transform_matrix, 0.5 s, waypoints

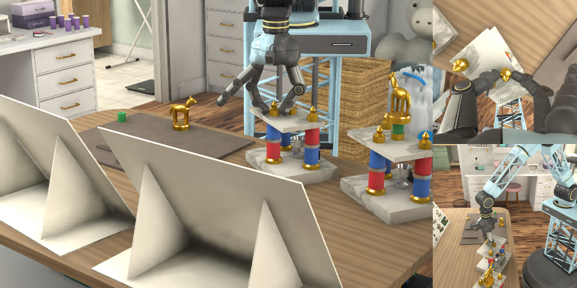R 722 -39 168, 0 0 -100, -17 -99 0, 22, tips 0 -22 175, 30 124 158, 0 23 177, -30 125 157. Camera 2351 0 659, -94 -10 -34, -10 99 -2
matrix: 0.986 -0.167 0.001 0.722 -0.167 -0.986 -0.003 -0.039 0.001 0.003 -1.000 0.168; gripper: 0.022; thumb: 0.000 -0.022 0.175; index: 0.030 0.124 0.158; middle: 0.000 0.023 0.177; ring: -0.030 0.125 0.157

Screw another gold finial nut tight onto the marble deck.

matrix: 0.696 -0.718 0.000 0.722 -0.718 -0.696 -0.002 -0.041 0.001 0.002 -1.000 0.168; gripper: 0.005; thumb: 0.000 -0.011 0.171; index: 0.030 0.109 0.169; middle: 0.000 0.007 0.172; ring: -0.030 0.110 0.168
